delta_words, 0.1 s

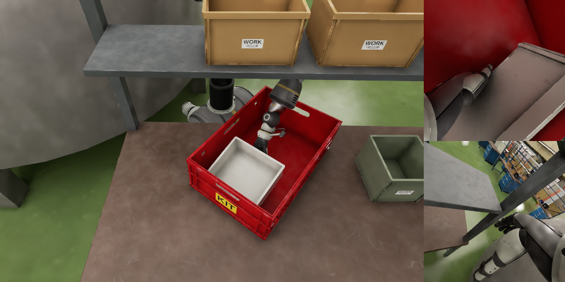R -208 412 1090, 0 100 0, -73 0 -68, 81, tips 13 -10 103, 18 89 104, 3 90 105, -11 90 102, -24 88 86. L 170 936 648, -57 11 -81, -17 -99 -1, 6, tips 46 -87 62, 18 -102 98, 4 -111 102, -12 -102 97, -29 -93 82. Camera 1020, -1 77 64, 100 1 0

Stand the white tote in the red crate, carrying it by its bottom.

R near 1 tipaway 0 L right 6 down 6 away 8 tipaway 0 open 7t500500500i503492495m499489491r500500500l500500500
